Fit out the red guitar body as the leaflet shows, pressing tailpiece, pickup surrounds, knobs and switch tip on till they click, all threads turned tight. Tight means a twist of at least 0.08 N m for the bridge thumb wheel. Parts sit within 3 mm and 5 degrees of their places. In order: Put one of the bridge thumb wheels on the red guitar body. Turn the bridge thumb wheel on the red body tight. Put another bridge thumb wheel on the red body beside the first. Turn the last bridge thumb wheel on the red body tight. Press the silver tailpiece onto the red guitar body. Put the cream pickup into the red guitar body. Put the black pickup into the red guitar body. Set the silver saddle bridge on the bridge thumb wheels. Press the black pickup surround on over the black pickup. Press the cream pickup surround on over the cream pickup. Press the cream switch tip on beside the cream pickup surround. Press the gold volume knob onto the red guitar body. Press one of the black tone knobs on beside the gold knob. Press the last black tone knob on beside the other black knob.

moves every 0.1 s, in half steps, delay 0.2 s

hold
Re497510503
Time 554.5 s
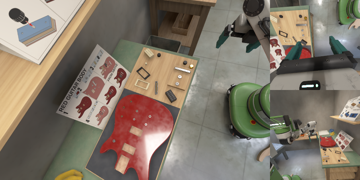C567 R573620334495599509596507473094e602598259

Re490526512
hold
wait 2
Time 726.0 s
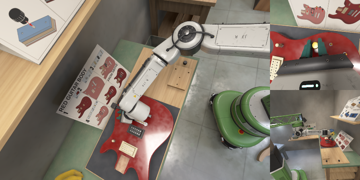C567 R444688284438578507511501599023e529601333

hold
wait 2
R500504500
R500510500
R502514501
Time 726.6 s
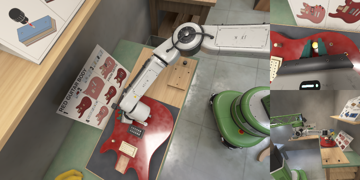C567 R444688284438578507511501599023e529601333

R502518501
R502520501
R500516500
R500508500
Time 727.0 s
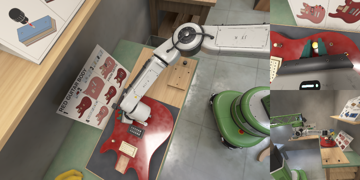C567 R444689284437578507511501599023e529602333

R500500500
R500498500
hold
hold
R500498500500500500511
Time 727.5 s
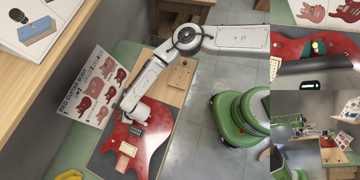C567 R444689284438578507511500599023e529602333

hold
hold
hold
hold
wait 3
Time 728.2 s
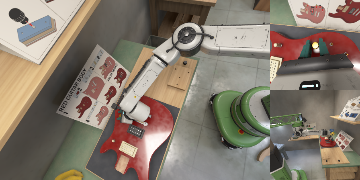C567 R444689284438578507511500599033e529602333

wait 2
R502474501
R503446503500500500505
R512426522500502500500
R526428545500506500500
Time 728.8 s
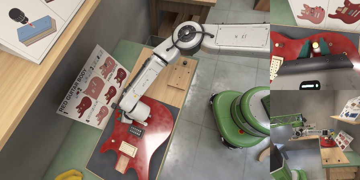C567 R444685284438578507512500599034e529601334

R543452580502508501500e533450572
R557484603502510501500e544464582
R562502615499512502500e553478587
R564504615499514502500
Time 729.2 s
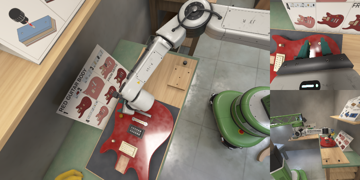C567 R451673297438578510516500599039e533590345

R565506616502514501500
R564502615502512501500
R564506615500512500500e571484569
R564504615499512502500e573484564
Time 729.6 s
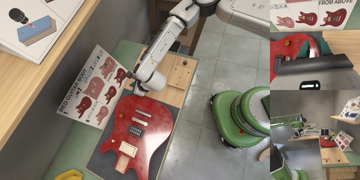C567 R464674321438577516525500597039e546586362

R564504613501512502500e576484558
R564504613502514501500
R564504615500512500500
R564504615499512502500e585486544
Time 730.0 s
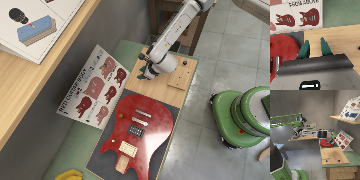C567 R478675345439576522534500594039e562583377

R564504615501512502500
R564504613502512501500
R564506615500514500500e576484525
R561512610499514502500e567492520
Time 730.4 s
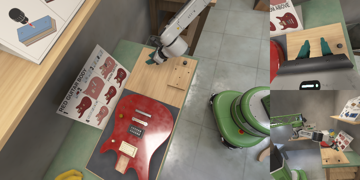C567 R491676370440575528542500591039e580580386

R549536588501510502500
R535560558500506500500
R517564528
R505546510
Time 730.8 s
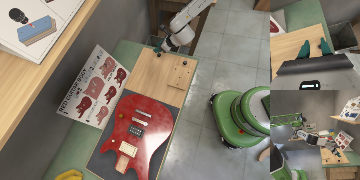C567 R503682390442575533549500587039e595580391

R502526501
hold
hold
hold
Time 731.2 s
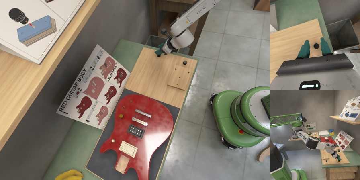C567 R505690393442575533550500587039e597589391

hold
R500500500
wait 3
R501522498
R501546498
R500552500e511564497
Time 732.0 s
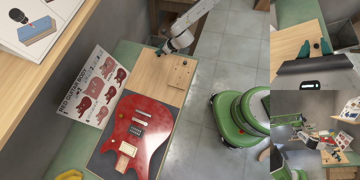C567 R505690393442575533550500587039e597589391

R500542500502500501462e511554497
R502524501
R500508500
hold
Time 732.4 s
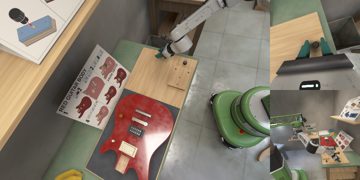C567 R505701392442575533550500587039e598600391

hold
hold
hold
hold
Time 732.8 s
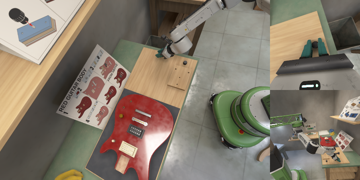C567 R504701393442575533550500587023e598601391

R500476500
R500450500
R499420498e504430507
R493406488e496418505
R475412459500496500500
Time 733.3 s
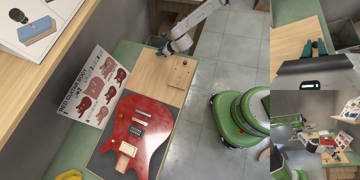C567 R505694392442575533550500587023e599598391

R456432430500492500500
R442460407500490500500e439488486
R438484400500490500500e427506480
R436498395500490500500e418514473
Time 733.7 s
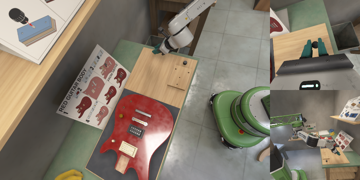C567 R498677382441575531547500588023e595584391

R436498395500490500500
R436494393500490500500
R436498393500490500500
R436496393499488502500e420514455
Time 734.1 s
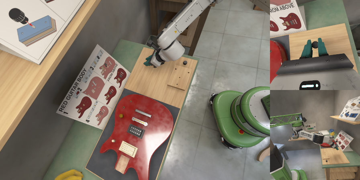C567 R484676360439575527540500592023e579586386

R436496395499488502500e419508449
R436494395500490500500
R436494395500490500500
R438500394500490500500
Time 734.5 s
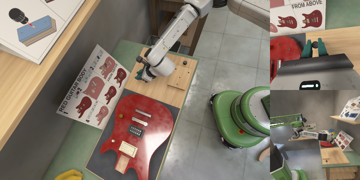C567 R470676337437574522533500595023e562590376

R438496394500488500500e430512427
R438496394500488500500e436508427
R439498398499490502500e440510421
R449516414499492502500e454526430
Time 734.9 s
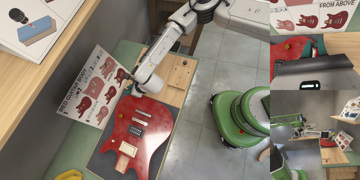C567 R457675315436575517525500597023e546593362

R463536435500492500500e467534442
R481542467
R493538489
R500524500
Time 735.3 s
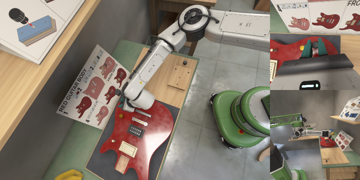C567 R447680298435575513519500598023e535598347

hold
hold
hold
R500500500
hold
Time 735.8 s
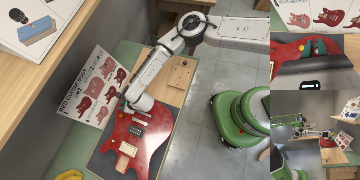C567 R446684298435575513519500598023e535602344

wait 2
R500502500
R502506501
R502508501
R500508500
R500508500
